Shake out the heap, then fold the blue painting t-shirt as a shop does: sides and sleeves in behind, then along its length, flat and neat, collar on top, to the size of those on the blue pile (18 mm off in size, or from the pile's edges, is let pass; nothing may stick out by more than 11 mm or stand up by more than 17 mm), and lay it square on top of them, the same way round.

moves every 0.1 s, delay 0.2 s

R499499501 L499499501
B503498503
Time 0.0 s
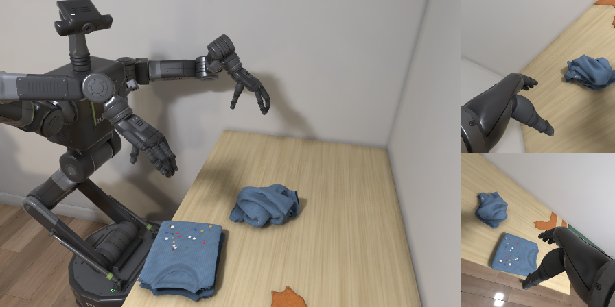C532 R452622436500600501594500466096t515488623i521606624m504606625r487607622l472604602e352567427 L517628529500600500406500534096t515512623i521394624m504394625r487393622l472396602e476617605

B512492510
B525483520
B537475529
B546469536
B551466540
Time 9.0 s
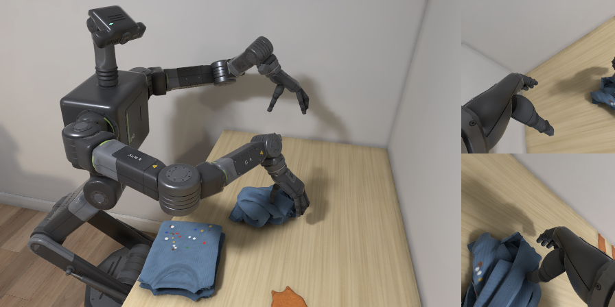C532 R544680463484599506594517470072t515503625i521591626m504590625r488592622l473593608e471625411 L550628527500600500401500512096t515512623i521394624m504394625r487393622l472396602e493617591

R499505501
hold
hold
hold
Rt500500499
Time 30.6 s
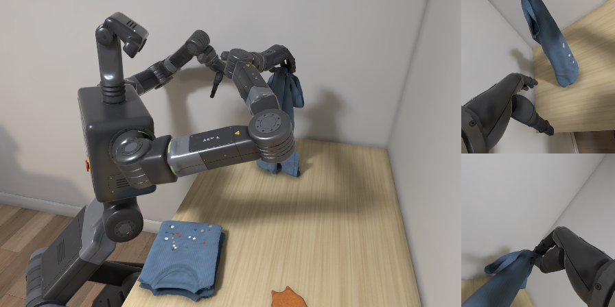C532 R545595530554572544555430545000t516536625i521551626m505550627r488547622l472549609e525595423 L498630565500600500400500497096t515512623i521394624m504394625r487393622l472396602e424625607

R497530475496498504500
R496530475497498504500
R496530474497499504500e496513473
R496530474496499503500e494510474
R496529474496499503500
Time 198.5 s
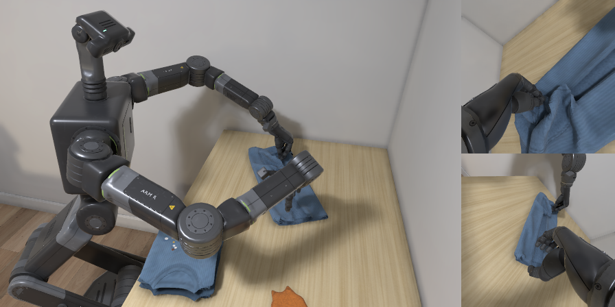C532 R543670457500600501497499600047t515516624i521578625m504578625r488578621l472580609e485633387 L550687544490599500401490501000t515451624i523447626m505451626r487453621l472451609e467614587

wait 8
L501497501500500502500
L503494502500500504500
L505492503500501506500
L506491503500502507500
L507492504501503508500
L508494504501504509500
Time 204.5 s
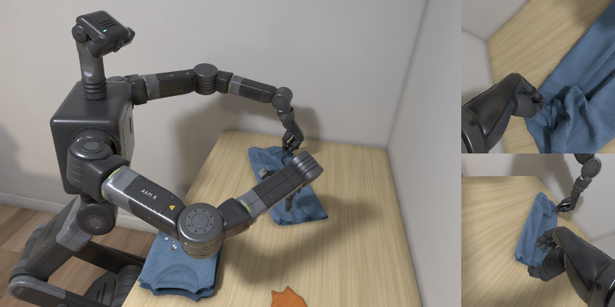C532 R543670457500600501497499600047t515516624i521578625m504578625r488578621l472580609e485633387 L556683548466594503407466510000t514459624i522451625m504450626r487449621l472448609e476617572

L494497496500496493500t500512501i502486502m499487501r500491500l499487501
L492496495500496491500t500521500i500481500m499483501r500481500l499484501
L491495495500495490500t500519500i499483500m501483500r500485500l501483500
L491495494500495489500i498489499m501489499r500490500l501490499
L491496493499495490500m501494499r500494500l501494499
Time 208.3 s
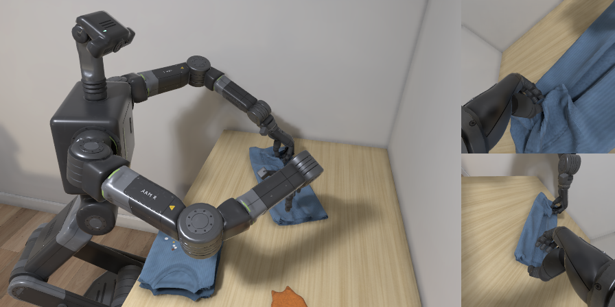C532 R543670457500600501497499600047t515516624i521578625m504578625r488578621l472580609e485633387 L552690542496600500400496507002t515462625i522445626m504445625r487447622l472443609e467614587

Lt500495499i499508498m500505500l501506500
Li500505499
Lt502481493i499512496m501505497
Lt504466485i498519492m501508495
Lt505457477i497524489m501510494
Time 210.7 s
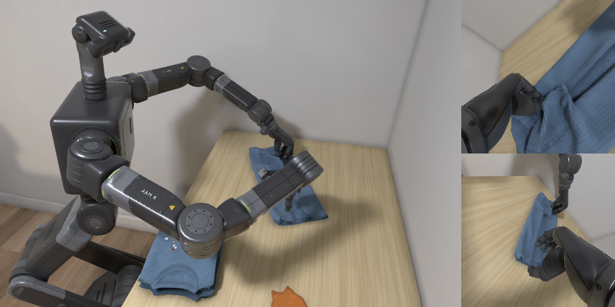C532 R543670457500600501497499600047t515516624i521578625m504578625r488578621l472580609e485633387 L552689543495600500400495507000t515461625i522447626m505450625r487453621l473452610e467613586

L503491503501500507500
L503492503500500507500
L503494503500501506500
L503496503500502504500
L502496502500501503500
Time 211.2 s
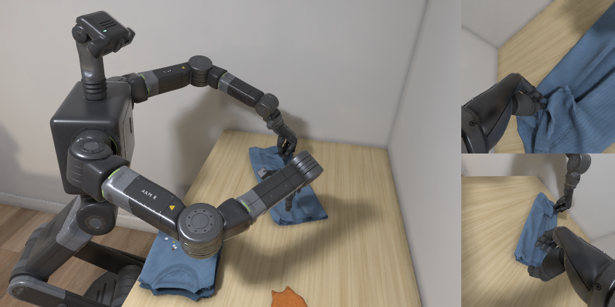C532 R543670457500600501496499600047t515516624i521578625m504578625r488578621l472580609e485633387 L553686544484599501402484508000t515461625i522447626m505450625r487453621l473452610e470612583

L501497501
hold
hold
hold
hold
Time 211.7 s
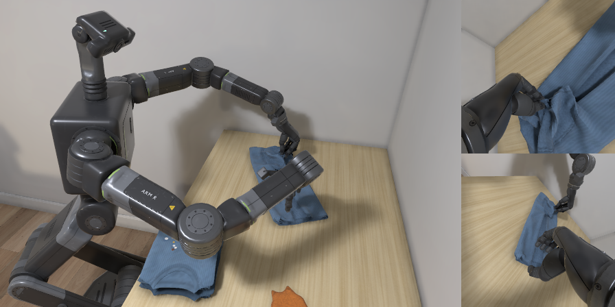C532 R543670457500600501496499600047t515516624i521578625m504578625r488578621l472580609e485633387 L554685544479598501403479509000t515461625i522447626m505450625r487453621l473452610e472613580

hold
L499498501501501501500
L499498503501502502500
L500497504501502503500
L500498506501502504500
L500498506501503505500
L499499507501503506500
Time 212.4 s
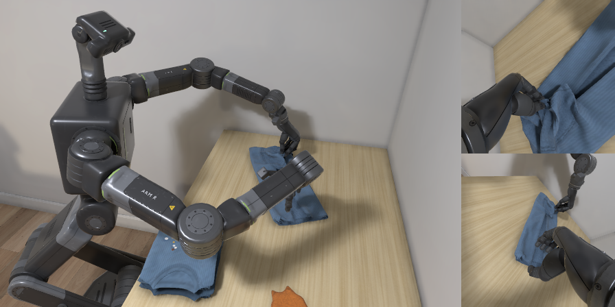C532 R543670457500600501497499600047t515516624i521578625m504578625r488578621l472580609e485633387 L554684546476597503403476511000t515461625i522447626m505450625r487453621l473452610e472613580

L499500507501502507500
L498501507501501507500
L498502507501500506500
L498503507501500506500
L498503506501500505500
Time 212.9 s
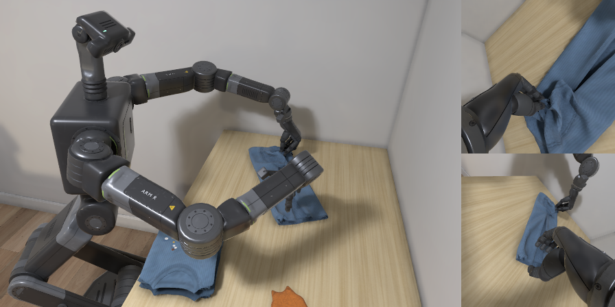C532 R543671457500600501496499600047t515516624i521578625m504578625r488578621l472580609e485633387 L554685550465593506408464513000t515461625i522447626m505450625r487453621l473452610e475616574

L498502504
L498500502500500501500
hold
L499499501
hold
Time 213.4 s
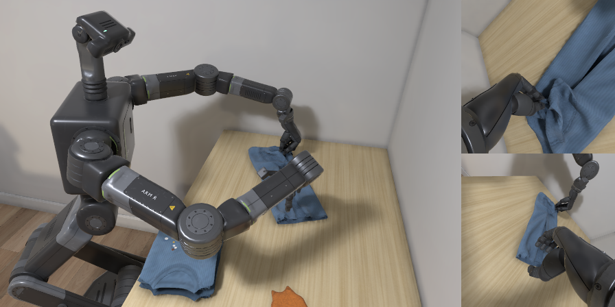C532 R543670457500600501497499600047t515516624i521578625m504578625r488578621l472580609e485633387 L553686551460592506409460513000t515461625i522447626m505450625r487453621l473452610e476617572

hold
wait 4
L497496499500500499500
L495493497500499498500
L492489495500498496500e494487512
L489487493499497495500
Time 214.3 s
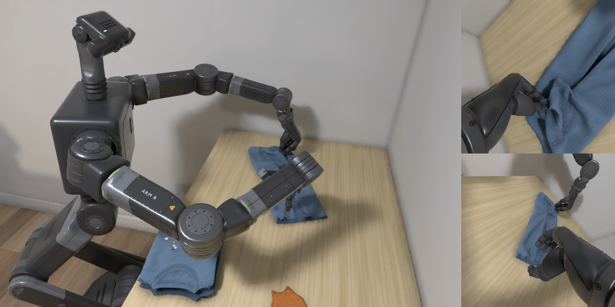C532 R543671457500600501497499600047t515516624i521578625m504578625r488578621l472580609e485633387 L553685551461592506409461513000t515461625i522447626m505450625r487453621l473452610e475616573

L487484493499497494500
L486483492499496494500
L486482492499496494500
L485482493499496494500
L484482495499496494500
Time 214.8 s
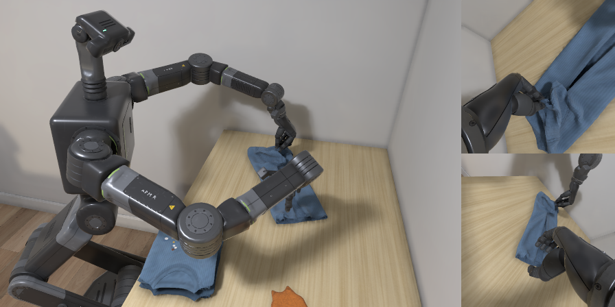C532 R543670457500600501496499600047t515516624i521578625m504578625r488578621l472580609e485633387 L548678547471596503405471507000t515461625i522447626m505450625r487453621l473452610e469608583

L484482496500495495500
L484482497500495495500e488484511
L484482497500495495500
L483482497500495495500
L482484497500495496500
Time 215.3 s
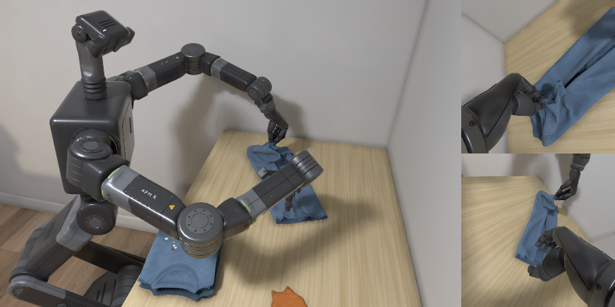C532 R543670457500600501496499600047t515516624i521578625m504578625r488578621l472580609e485633387 L541670545479598500402479500000t514461625i522447626m505450625r487453621l473452610e464602589

L481486498500495496500
L481488497500495496500
L480490497500495495500
L479491497501495495500
L478491498501495495500
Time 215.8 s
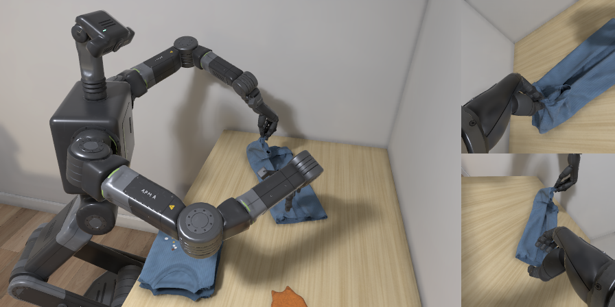C532 R543670457500600501496499600047t515516624i521578625m504578625r488578621l472580609e485633387 L533663543488599499401488491000t514460625i522447626m505450625r487453621l473452610e457597595

L478492498501495495500e489493507
L478494497501495495500
L480495498501496496500
L484495498500497497500
L488497499500497498500
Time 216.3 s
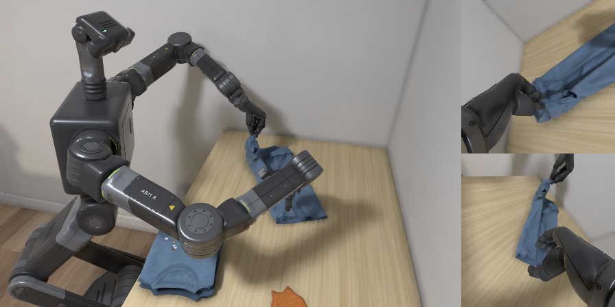C532 R543671457500600501496499600047t515516624i521578625m504578625r488578621l472580609e485633387 L522660542497600500402497482000t514460625i522447626m505450625r487453621l473452610e451594599

hold
hold
L499499500
hold
hold
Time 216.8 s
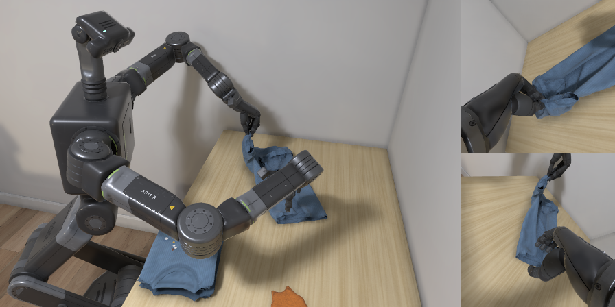C532 R543670457500600501496499600047t515516624i521578625m504578625r488578621l472580609e485633387 L519659542500600500402500479000t514460625i522447626m505450625r487453621l473452610e449594600

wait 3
L502499500500501501500
L505500500500502502500
L510501500500502503500
L512501501499503503500
L515502501499504504500
L516503502499504505500e509501493
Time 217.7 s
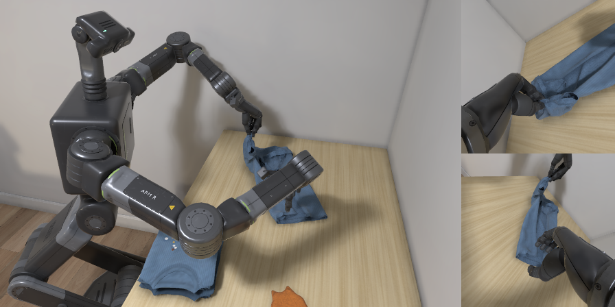C532 R543670457500600501497499600047t515516624i521578625m504578625r488578621l472580609e485633387 L522660542496600500402496481000t514460625i522447626m505450625r487453621l473452610e451594599

L516504501499504505500e511499490
L515504501499504505500e510502492
L514505501499505505500e511506492
L514505501500505505500e511504491
L513508501500504505500
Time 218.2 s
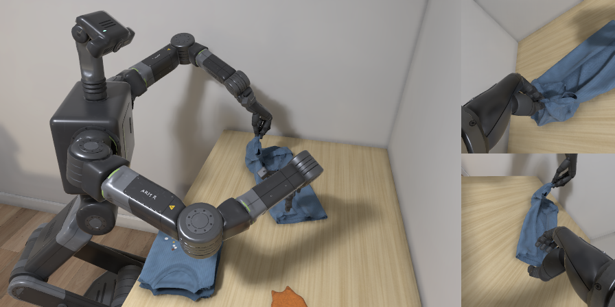C532 R543671457500600501497499600047t515516624i521578625m504578625r488578621l472580609e485633387 L529662542488599499401488488000t514460625i522447626m505450625r487453621l473452610e455595596

L513507501500504505500
L512509501500504505500
L511509501500504505500
L511510501500505505500
L511510501500505505500
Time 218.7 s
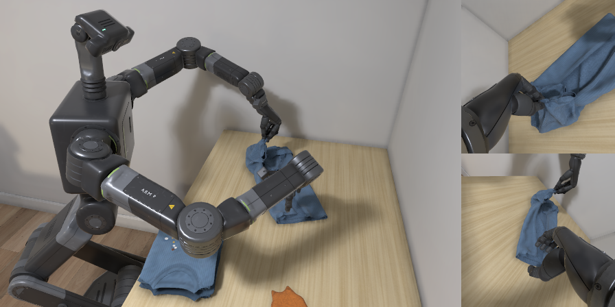C532 R543671457500600501496499600047t515516624i521578625m504578625r488578621l472580609e485633388 L536666543479598500402479496000t514460625i522447626m505450625r487453621l473452610e461597591

L511511501500504505500
L511512500500504505500
L510513501500504505500
L510513500500504505500
L510513500500504505500
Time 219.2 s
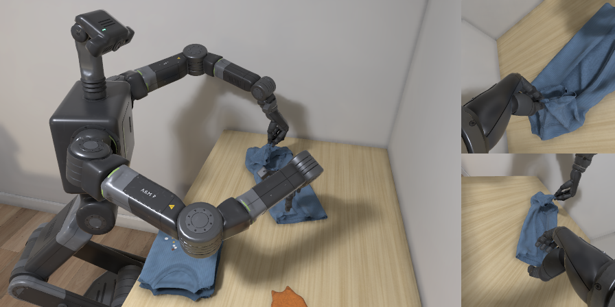C532 R543670457500600501497499600047t515516624i521578625m504578625r488578621l472580609e485633387 L541672543469595502405469504000t514460625i522447626m505450625r487453621l473452610e467603585

L509515500501504505500
L508514501501504505500
L507513500501504504500
L505510500500503503500
L504507500500502502500
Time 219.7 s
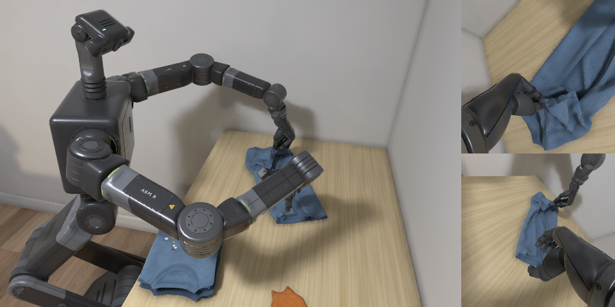C532 R543670457500600501497499600047t515516624i521578625m504578625r488578621l472580609e485633387 L546679544460592505409460510000t514460625i522447626m505450625r487453621l473452610e473610577

L502503501
hold
L498499500500500500500
hold
hold
hold
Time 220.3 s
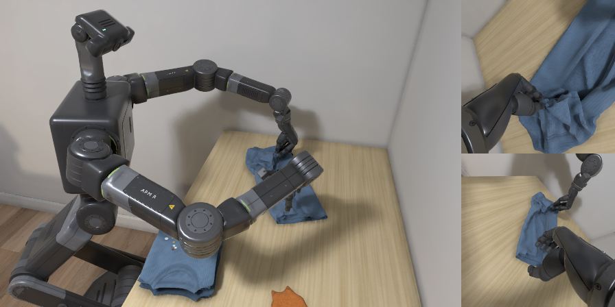C532 R543670457500600501497499600047t515516624i521578625m504578625r488578621l472580609e485633387 L548683544457590506411457513000t514460625i522447626m505450625r487453621l473452610e475613573

R500503502498498500500
R500507505496497499500
R501512508494495499500
R502514510492494499500
R503518511491493499500
R502520513490492498500
R502520512490492498500
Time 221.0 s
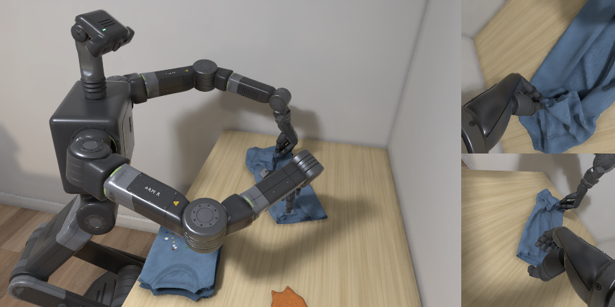C532 R544676459501600491489509599047t515516624i521578625m504578625r488578621l472580609e488633395 L548683544457590506411457513000t514460625i522447626m505450625r487453621l473452610e475613573

R502518511491492498500
R501513508493494499500
R500509506495496499500 L499499500
R500504503
hold
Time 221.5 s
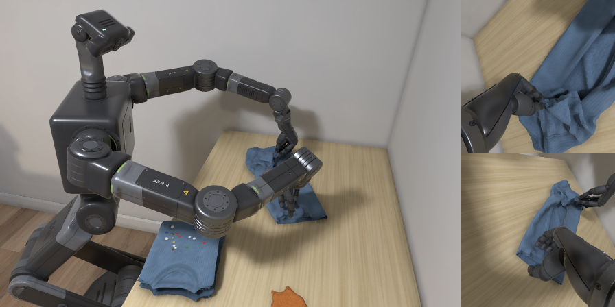C532 R546685464505597477477523594047t515516624i521578625m504578625r488578621l472580609e492634405 L548683544457590506411457513000t514460625i522447626m505450625r487453621l473452610e475613573

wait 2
R499499500
R499500500
R499501500
R499501500
R499501500
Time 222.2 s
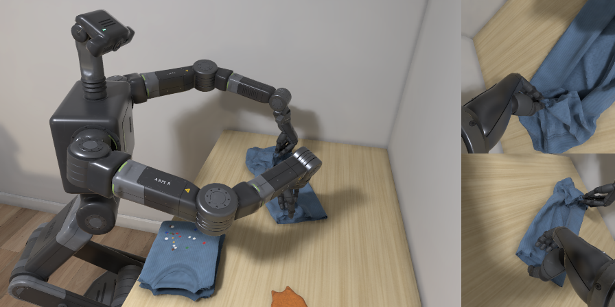C532 R546686464506597476477525594047t515516624i521578625m504578625r488578621l472580609e492634405 L548683544457590506411457513000t514460625i522447626m505450625r487453621l473452610e475613573

R499501500
R499501500
R498501500
R498501500
R499501500
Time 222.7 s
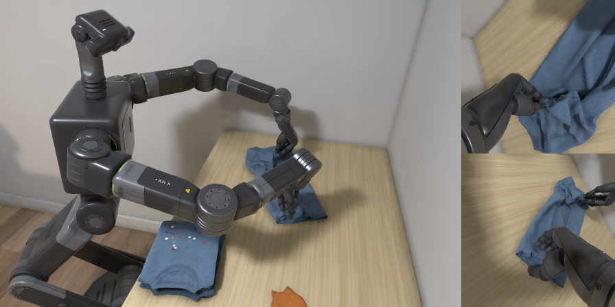C532 R546688464506597476477525594047t515516624i521578625m504578625r488578621l472580609e492635406 L548683544457590506411457513000t514460625i522447626m505450625r487453621l473452610e475613573

hold
hold
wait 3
R499500499
R499501499
hold
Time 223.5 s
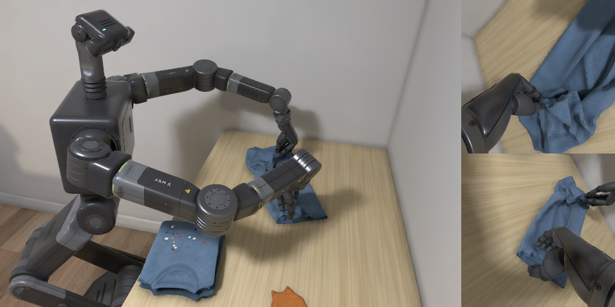C532 R546688464506597476476525594047t515516624i521578625m504578625r488578621l472580609e492635406 L548683544457590506411457513000t514460625i522447626m505450625r487453621l473452610e475613573

R499500500
R499500500
R499501500
R499501500
R499501500
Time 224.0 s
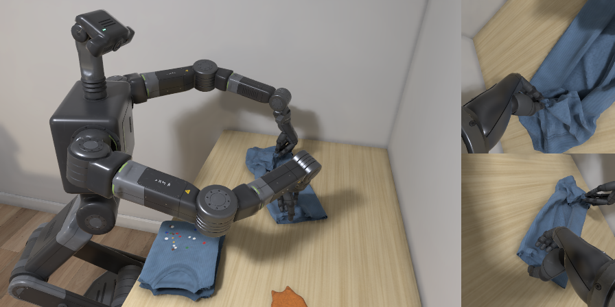C532 R546689464506597476477525594047t515516624i521577625m504578625r488578621l472580609e492635406 L548683544457590506411457513000t514460625i522447626m505450625r487453621l473452610e475613573

hold
R499500500
hold
R499500499
R498500497i501501501
R498500496
R498500495
R498501495
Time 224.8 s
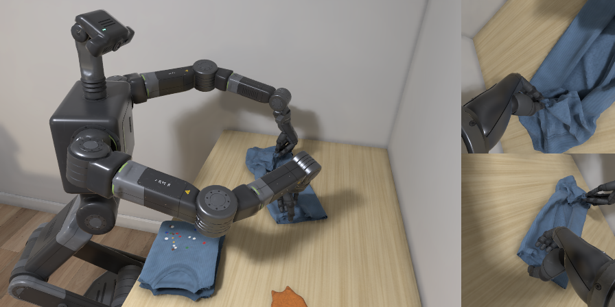C532 R546690464506597476476524594046t515516624i521577625m504577625r488578621l472580609e492636406 L548683544457590506411457513000t514460625i522447626m505450625r487453621l473452610e476613573

R498501494m500501500
R498500494
R498500494
R498501495
hold
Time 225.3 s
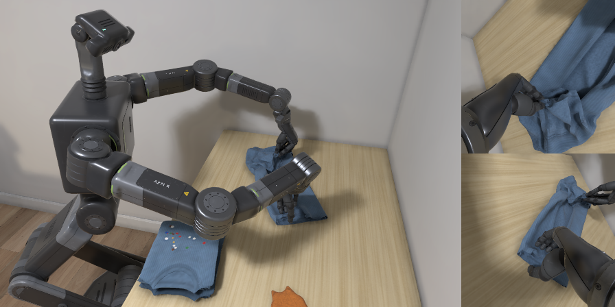C532 R545689462506597477477524594047t515516624i521578626m504578625r488578621l472580609e491636404 L548683544457590506411457513000t514460625i522447626m505450625r487453621l473452610e476613573

R499500498
Ri500500499m500499500
hold
Rm500499501
Ri499499500
hold
R499500499
L499499501
L500499502500499500500
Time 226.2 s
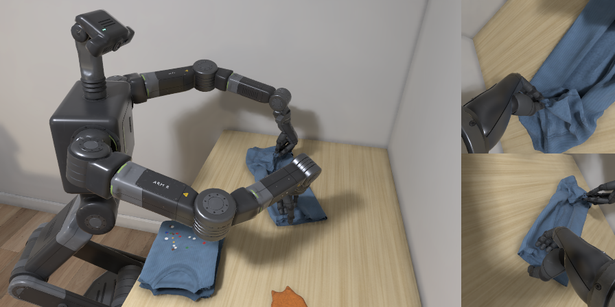C532 R545690461506597476476524594047t515516624i520578625m504578626r488578621l472580609e491636403 L548683544457590506411457513000t514460625i522447626m505450625r487453621l473452610e476613573

Ri501500501 L501500503500498500500
Rm500500499 L502500504500497500500
L503500505500496500500
L503500506500496499500
L503501507500495499500
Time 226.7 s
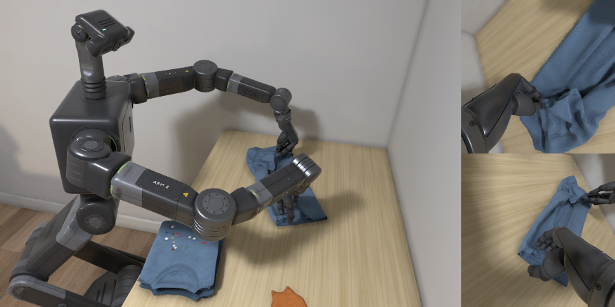C532 R545690461506597476476524594047t515516624i521578626m504578625r488578621l472580609e491636403 L549683545457590505410457510000t514460625i522447626m505450625r487453621l473452610e476614572

L503501507500495499500
L503500506500496499500
L503500505500497499500
Ri500500499 L502500505500497499500
L501500504500497499500
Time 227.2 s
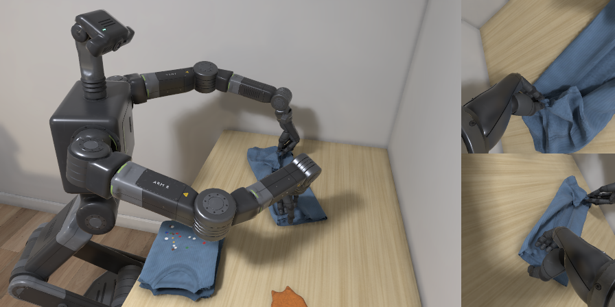C532 R545690461506597476477524594047t515516624i521578626m504578625r488578621l472580609e491636403 L552684549458591501409458503000t514460625i522447626m505450625r487453621l473452610e476615572

Rm500500501
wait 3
Ri500500501m500499500l500499500
R499499499500500500500t500502500i500499501r500495500l500495500
R499497499501500500500t500512499i500494500m500496499r500494500l500494500
R499495499502499500500t500502500i500499500m500499500r500497500l500498500 L498498499
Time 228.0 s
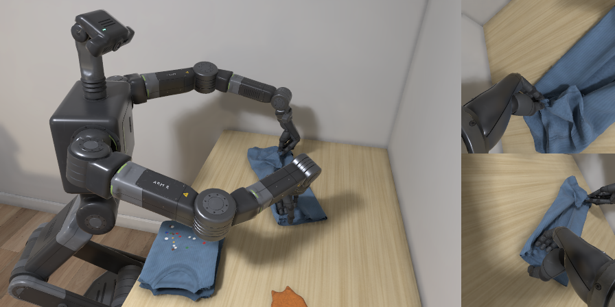C532 R545690461506597476477524594047t515516624i521578625m504578626r488578621l472580609e491636403 L552685550459591500409459500000t514460625i522447626m505450625r487453621l473452610e476615572

R499494499503499500500t501511498i500493499m500496499r500496500l500496500 L497497499500500499500
R499493499503499500500t500496501i500501500m500500501r500502500l500503500 L497497499
R499493499503500500500i500501500m500500501l500503500 L497498499500501499500e500495501
R499494500503499500500m500501500 L497498499500501499500e500495501
R499496500504499500500 L497498499e499496501
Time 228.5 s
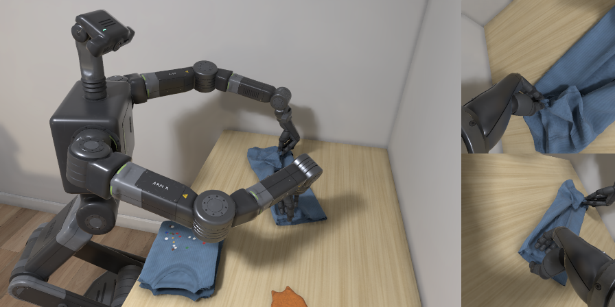C532 R545688461506598480475521595033t516525623i521572625m504574625r488572621l472574609e490636402 L552684549460591500409460500000t514460625i522447626m505450625r487453621l473452610e475614574

R500497501504499500500 L497497499500500499500e498499502
R499499502503499500500 L496498499
R499499505503499500500 L497498499500500499500
R500499508504499500500 L497498498500501499500
R500499509504499500500 L497498498
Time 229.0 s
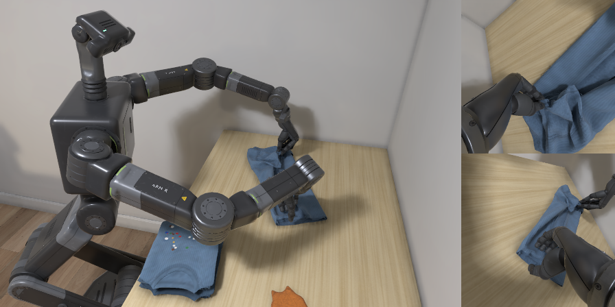C532 R545687461506599486474515595041t515519625i521575625m504575625r488575621l472578609e490637400 L551684549461592500408461501000t514460625i522447626m505450625r487453621l473452610e474612575

R500499509503499500500 L497498499500500499500
R500499509503499500500 L497498499500500499500
R500499509503499500500 L497498499
R500499510504498499500 L497498499500501499500
R501498509504498499500 L497497499
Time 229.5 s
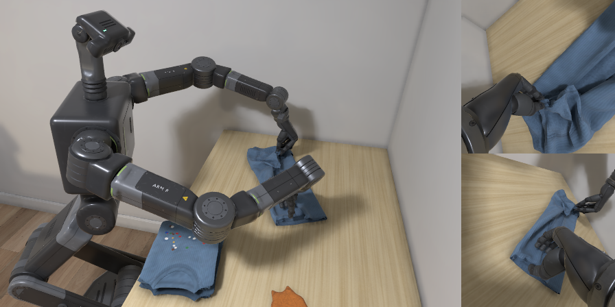C532 R546687466506599492472509596041t515519625i521575625m504575625r488575621l472578609e490638403 L550683548462593501407462502000t514460625i522447626m505450625r487453621l473452610e474611577

R500499507504499500500 L497497499500500498500
R500499505503499500500 L497497499
R499500502503499500500 L497498499
R499501501 L497498499500501499500
R499504499502500500500 L497498499
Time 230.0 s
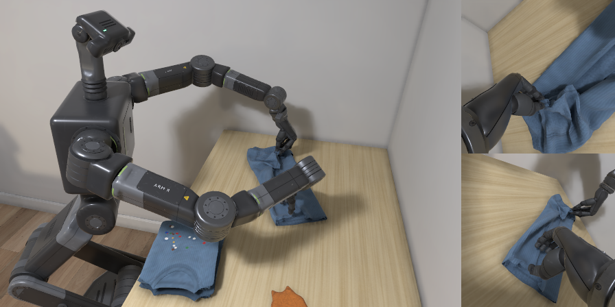C532 R547687471507600499469503595041t515519625i521575625m504575625r488575621l472578609e491639405 L549683548464593501407464502000t514460625i522447626m505450625r487453621l473452610e472610579

R499506500 L497498499
R499507500501500500500 L498498499
R499505500
L499499499500500499500
R499500500
